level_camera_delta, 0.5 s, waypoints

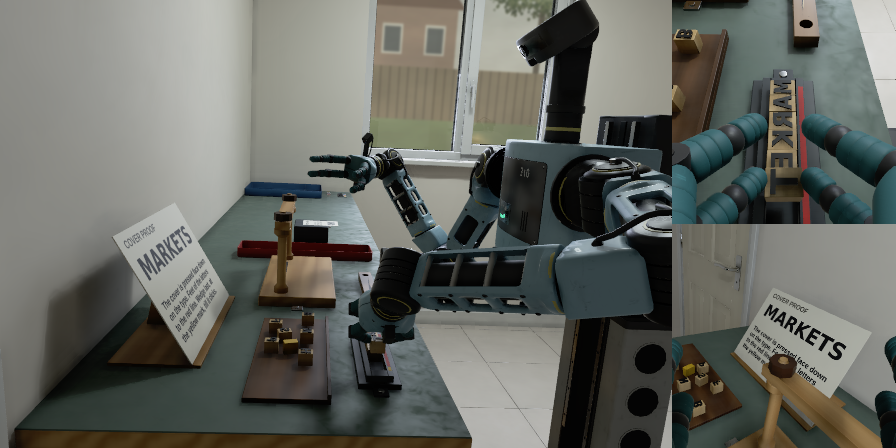R 1 120 1212, -64 7 -76, -76 -19 62, 112, tips 19 -66 131, 19 66 131, -19 66 131, -19 -66 131. L 85 329 799, -3 61 79, 100 0 4, 19, tips 19 18 131, 19 -17 131, -19 -18 131, -19 18 132. Base. Camera 403, 1 19 98, 100 -5 0

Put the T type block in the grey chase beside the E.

R500500500500500500500 L498516502500502500499t500500500i500500500m500507498r500493497 B500500500
